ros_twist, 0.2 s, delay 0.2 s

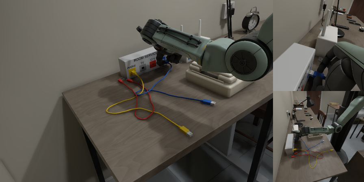R 193 -673 784, 5 -41 -91, -98 -21 5, 2, tips 23 40 129, 25 69 131, 8 54 76, -14 52 67. Base. Camera 542 133 1172, -20 -84 -51, -95 29 -11

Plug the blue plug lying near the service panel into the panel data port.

twist: {linear: {x: 0.000, y: 0.000, z: 0.000}, angular: {x: 0.00, y: 0.00, z: 0.00}}
gripper: {position: 0.000}
thumb: {thumb_x: 0.003, thumb_y: 0.010, thumb_z: -0.005}
index: {index_x: 0.002, index_y: -0.015, index_z: -0.007}
middle: {middle_x: 0.000, middle_y: 0.000, middle_z: 0.000}
ring: {ring_x: 0.000, ring_y: 0.000, ring_z: 0.000}
cmd_vel: {linear: {x: 0.000, y: 0.000}, angular: {z: 0.00}}
